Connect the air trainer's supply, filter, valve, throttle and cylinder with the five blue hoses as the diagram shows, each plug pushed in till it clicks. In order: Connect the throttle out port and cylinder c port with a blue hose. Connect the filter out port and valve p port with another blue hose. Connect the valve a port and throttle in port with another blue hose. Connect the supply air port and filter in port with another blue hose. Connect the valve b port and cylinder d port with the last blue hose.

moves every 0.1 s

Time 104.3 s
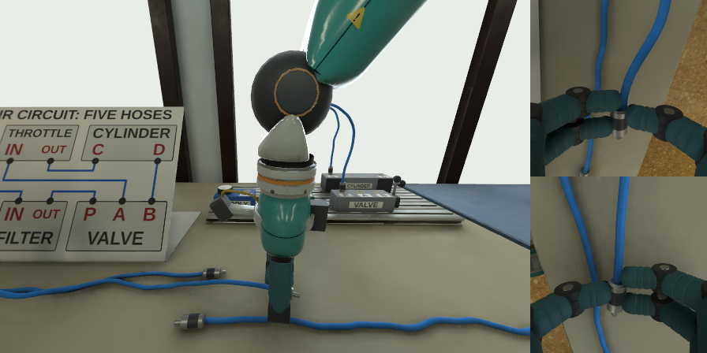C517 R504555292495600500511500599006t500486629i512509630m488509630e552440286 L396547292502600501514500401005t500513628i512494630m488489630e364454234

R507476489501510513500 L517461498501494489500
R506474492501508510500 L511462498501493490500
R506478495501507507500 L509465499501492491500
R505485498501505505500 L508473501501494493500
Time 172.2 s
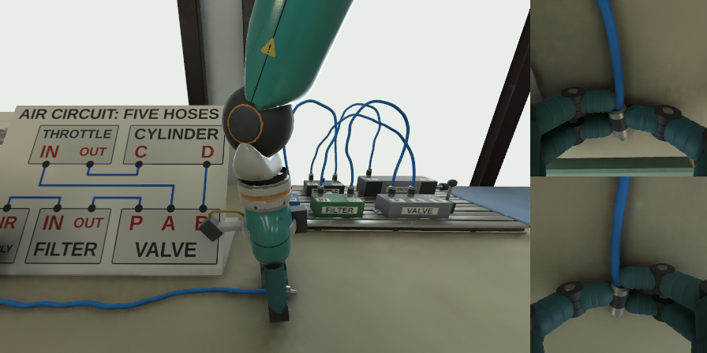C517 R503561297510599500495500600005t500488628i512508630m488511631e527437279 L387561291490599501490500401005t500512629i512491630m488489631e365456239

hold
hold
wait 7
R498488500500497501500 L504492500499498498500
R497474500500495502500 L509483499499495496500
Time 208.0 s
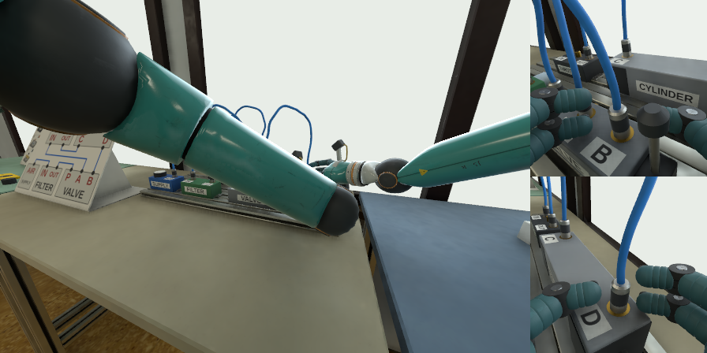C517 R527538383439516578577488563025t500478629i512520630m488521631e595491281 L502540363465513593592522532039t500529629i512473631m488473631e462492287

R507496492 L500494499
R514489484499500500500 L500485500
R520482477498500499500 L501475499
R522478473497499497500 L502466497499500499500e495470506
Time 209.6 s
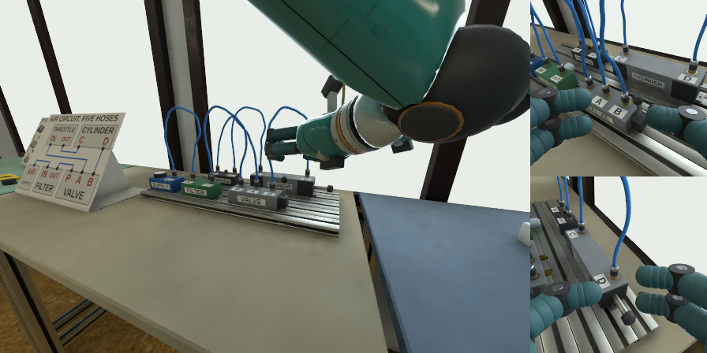C517 R545516362443536573575489565024t500479629i512520630m488520631e616459265 L510517336467533588594521528039t500529629i512473631m488473631e469453285

hold
hold
hold
L500500500
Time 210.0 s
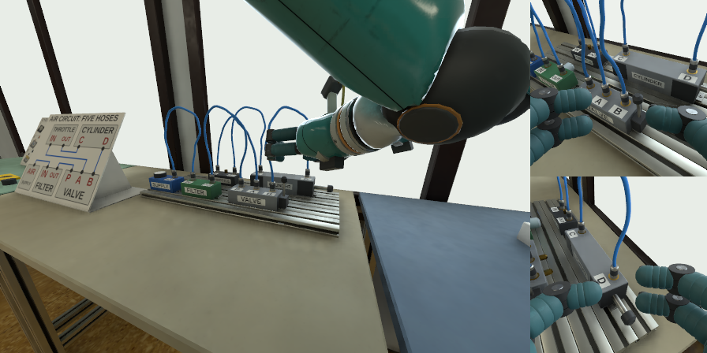C517 R545516362443536573575489565024t500479629i512520630m488520631e616459265 L510517336467533588594521527039t500529629i512473631m488473631e469453285

hold
hold
hold
hold
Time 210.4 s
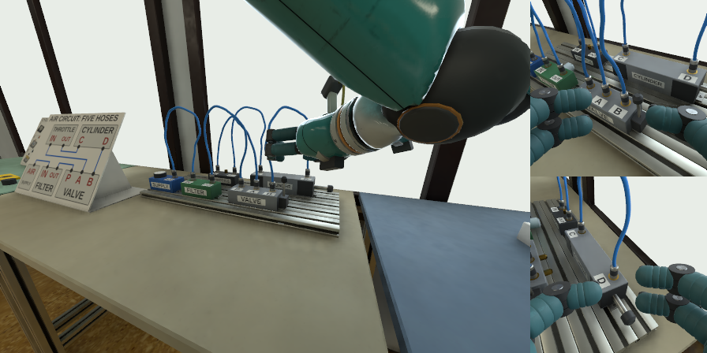C517 R545516362443536573575488565024t500479629i512520630m488520631e616459265 L510517336467533588594521527039t500529629i512473631m488473631e469453285

done
